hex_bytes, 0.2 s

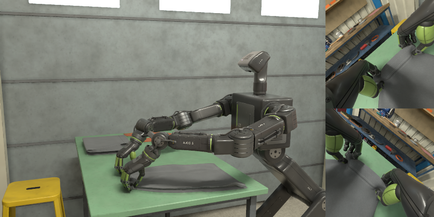R -158 495 1301, 5 99 -10, -87 -1 -49, 2, tips 17 44 120, 21 60 124, 4 63 124, -13 61 122, -28 63 110. L -117 494 1162, -3 99 10, 100 2 9, 6, tips 17 -42 120, 21 -61 124, 4 -64 125, -13 -61 122, -28 -62 109. Base. Camera 1329, 0 16 99, 100 0 0

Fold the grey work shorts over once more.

8007ED805800800800FFF8038188007F67E580280C7F08078007F38008007F48007FE80D802800800800FFF8007D37F88038247FA7FF81E8027FF80E8017FF814800800800800
